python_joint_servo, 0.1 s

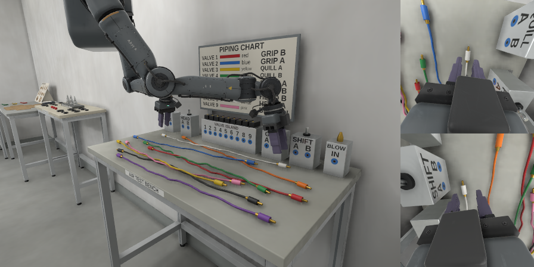R joints 27 9 0 63 14 -80 33, 607 -381 73, 16 -18 -97, -77 -64 0, 42. L joints 0 26 -62 118 36 -112 149, 219 120 73, -13 20 -97, 85 52 0, 26. Torso joints 606. Base. Camera 215 -1103 344, 15 95 -26, 99 -16 -3
right.servo_j([0.464, 0.150, -0.001, 1.108, 0.246, -1.403, 0.576])
right.gripper.move(0.042)
left.servo_j([-0.006, 0.458, -1.077, 2.057, 0.626, -1.959, 2.595])
left.gripper.move(0.026)
torso.move(0.606)
base.move(0.000, 0.000, 0.000)

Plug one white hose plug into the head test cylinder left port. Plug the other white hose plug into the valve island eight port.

right.servo_j([0.469, 0.138, 0.000, 1.046, 0.253, -1.347, 0.591])
left.servo_j([-0.027, 0.439, -1.059, 2.001, 0.649, -1.919, 2.594])
